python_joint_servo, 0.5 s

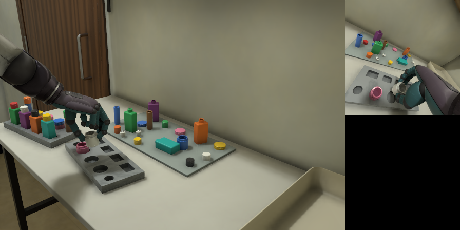R joints -76 3 -52 130 -64 36 104, 438 63 88, 13 -5 -99, 86 -48 14, 26, tips 15 26 124, 24 67 125, 6 68 125, -10 43 56, -22 42 51. Torso joints 631. Base. Camera 32 -572 430, 70 61 -37, 66 -75 1
arm.servo_j([-1.330, 0.056, -0.911, 2.268, -1.115, 0.624, 1.818])
arm.gripper.move(0.026)
arm.move_thumb(0.015, 0.026, 0.124)
arm.move_index(0.024, 0.067, 0.125)
arm.move_middle(0.006, 0.068, 0.125)
arm.move_ring(-0.010, 0.043, 0.056)
arm.move_little(-0.022, 0.042, 0.051)
torso.move(0.631)
base.move(0.000, 0.000, 0.000)

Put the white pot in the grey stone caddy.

arm.servo_j([-1.324, 0.169, -0.903, 2.316, -1.159, 0.578, 2.014])
arm.gripper.move(0.012)
arm.move_thumb(0.016, 0.040, 0.120)
arm.move_index(0.023, 0.060, 0.123)
arm.move_middle(0.006, 0.061, 0.123)
